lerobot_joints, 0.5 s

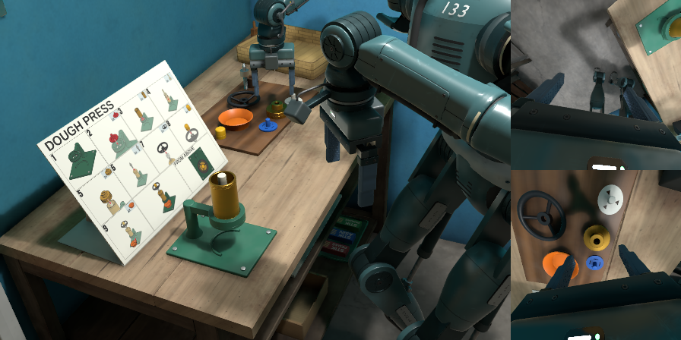R joints 77 99 -95 120 -98 73 -48, 295 -448 90, 1 -1 -100, -94 33 -1, 80. L joints 99 57 -80 120 -77 102 -116, 376 225 275, 0 0 -100, 0 -100 0, 110. Torso joints 388. Base. Camera 660 873 767, -18 -81 -56, -96 27 -8
{"right_j1.pos": 76.8, "right_j2.pos": 98.9, "right_j3.pos": -95.5, "right_j4.pos": 120.3, "right_j5.pos": -98.2, "right_j6.pos": 72.9, "right_j7.pos": -47.8, "right_grip.pos": 73, "left_j1.pos": 98.9, "left_j2.pos": 57.4, "left_j3.pos": -80.4, "left_j4.pos": 119.6, "left_j5.pos": -77.1, "left_j6.pos": 102.3, "left_j7.pos": -116.0, "left_grip.pos": 100, "t1.pos": 388.0, "forward.pos": 0.0, "left.pos": 0.0, "turn_left.pos": 0.0}

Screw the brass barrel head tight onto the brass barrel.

{"right_j1.pos": 74.8, "right_j2.pos": 99.6, "right_j3.pos": -97.7, "right_j4.pos": 119.1, "right_j5.pos": -99.7, "right_j6.pos": 69.0, "right_j7.pos": -53.5, "right_grip.pos": 73, "left_j1.pos": 98.9, "left_j2.pos": 57.4, "left_j3.pos": -80.4, "left_j4.pos": 119.6, "left_j5.pos": -77.1, "left_j6.pos": 102.4, "left_j7.pos": -116.0, "left_grip.pos": 100, "t1.pos": 387.9, "forward.pos": 0.0, "left.pos": 0.0, "turn_left.pos": 0.0}
